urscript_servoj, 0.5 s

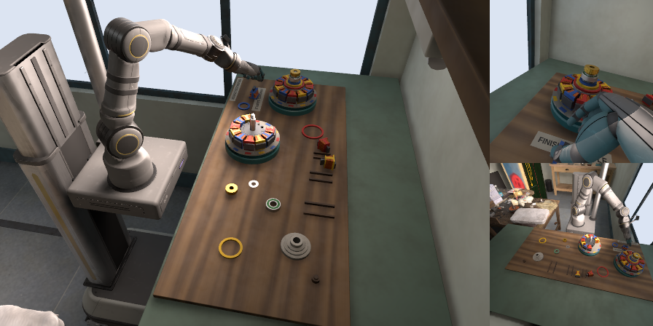R joints -47 12 14 110 -63 29 128, 369 414 86, 8 55 -83, 99 -15 0, 21, tips 13 16 104, 13 63 105, 5 36 62. Torso joints 446. Base. Camera 546 -708 765, -13 71 -69, 98 18 0
servoj([-0.8181, 0.2051, 0.2384, 1.9172, -1.0930, 0.5080, 2.2324])
rq_move(187)
set_thumb([0.013, 0.016, 0.104])
set_index([0.013, 0.063, 0.105])
set_middle([0.005, 0.036, 0.062])
set_torso([0.446])
set_base([0.000, 0.000, 0.0000])

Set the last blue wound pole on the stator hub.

servoj([-0.8074, 0.1788, 0.2347, 1.9410, -1.0841, 0.4924, 2.2251])
rq_move(189)
set_thumb([0.014, 0.015, 0.104])
set_index([0.013, 0.063, 0.106])
set_middle([0.005, 0.036, 0.061])
set_base([0.000, -0.009, 0.0001])
